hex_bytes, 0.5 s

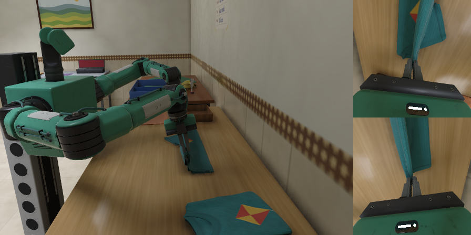R 27 395 899, 20 98 1, 98 -20 4, 4. L 12 384 1333, 20 98 1, -98 20 -5, 5. Base. Camera 497, -1 29 96, 100 2 0

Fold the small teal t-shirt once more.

7FA6868E970F8057FEF118019A89148DE7F8802F10800800800
